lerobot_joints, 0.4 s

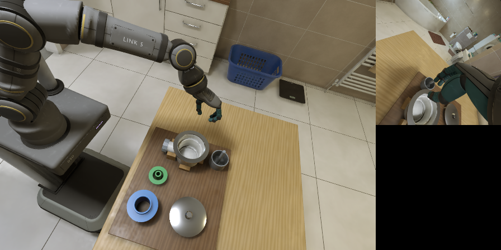R joints -21 20 8 88 -28 43 44, 542 209 209, -1 0 -100, 100 0 -1, 26, tips 13 21 104, 18 59 105, 3 59 105. Torso joints 531. Base. Camera 567 -187 698, -10 56 -82, 92 37 14
{"j1.pos": -21.2, "j2.pos": 19.6, "j3.pos": 7.9, "j4.pos": 87.8, "j5.pos": -28.4, "j6.pos": 42.9, "j7.pos": 43.6, "grip.pos": 32, "thumb_x.pos": 12.9, "thumb_y.pos": 20.6, "thumb_z.pos": 104.0, "index_x.pos": 17.7, "index_y.pos": 58.8, "index_z.pos": 105.2, "middle_x.pos": 3.5, "middle_y.pos": 59.1, "middle_z.pos": 104.9, "t1.pos": 530.8, "forward.pos": 0.0, "left.pos": 0.0, "turn_left.pos": 0.0}

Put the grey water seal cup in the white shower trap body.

{"j1.pos": -14.2, "j2.pos": 38.8, "j3.pos": 7.4, "j4.pos": 69.3, "j5.pos": -25.6, "j6.pos": 38.9, "j7.pos": 33.8, "grip.pos": 34, "thumb_x.pos": 13.0, "thumb_y.pos": 19.4, "thumb_z.pos": 104.2, "index_x.pos": 17.7, "index_y.pos": 59.4, "index_z.pos": 105.3, "middle_x.pos": 3.5, "middle_y.pos": 59.2, "middle_z.pos": 105.0, "t1.pos": 530.8, "forward.pos": 0.1, "left.pos": 0.1, "turn_left.pos": 0.0}
